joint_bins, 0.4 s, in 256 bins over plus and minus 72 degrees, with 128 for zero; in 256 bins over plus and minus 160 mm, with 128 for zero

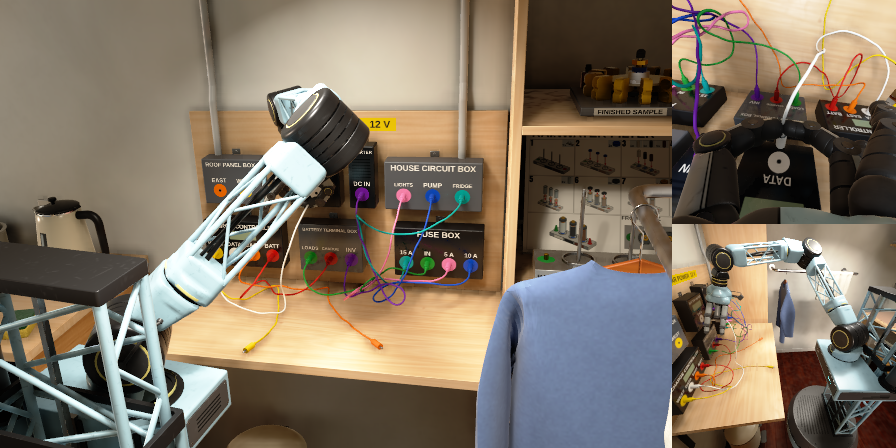R joints 63 48 90 102 -58 72 -62, 722 -67 283, 23 -2 -97, -18 98 -7, 0, tips 0 -13 158, 30 113 166, 0 7 161, -30 113 166. Torso joints 460. Base. Camera -755 -720 836, 87 34 -35, 35 -94 -5

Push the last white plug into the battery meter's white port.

127 128 127 127 125 124 129 0 128 128 128 128 128 128 128 128 128 128 128 128 128 128 128 128
